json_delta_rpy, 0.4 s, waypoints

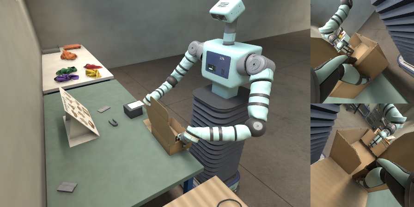R 427 -126 803, 0 1 -100, 7 100 1, 0, tips 13 36 104, 17 45 105, 3 46 105. L 404 110 817, 0 -5 -100, 3 100 -5, 41, tips 15 -30 105, 19 -83 105, 4 -83 105. Base. Camera 907 751 1576, -41 -77 -50, -87 49 -4

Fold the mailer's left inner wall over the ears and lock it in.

{"right": {"position": {"x": -0.5, "y": -1.1, "z": -6.5}, "rotation": {"roll": -0.3, "pitch": 0.4, "yaw": -0.1}, "thumb": {"thumb_x": 6.6, "thumb_y": 26.0, "thumb_z": -14.0}, "index": {"index_x": -0.9, "index_y": -18.9, "index_z": -9.9}, "middle": {"middle_x": 0.9, "middle_y": -9.1, "middle_z": -4.1}}, "left": {"position": {"x": 1.7, "y": 3.4, "z": -5.6}, "rotation": {"roll": -0.5, "pitch": 0.1, "yaw": 0.0}, "grip": 0.31, "thumb": {"thumb_x": -0.2, "thumb_y": -20.8, "thumb_z": -9.5}, "index": {"index_x": -1.3, "index_y": 17.2, "index_z": 1.2}, "middle": {"middle_x": -0.5, "middle_y": 9.1, "middle_z": 0.3}}, "base": {"forward": 0.0, "left": 0.1, "turn_left": 0.0}}
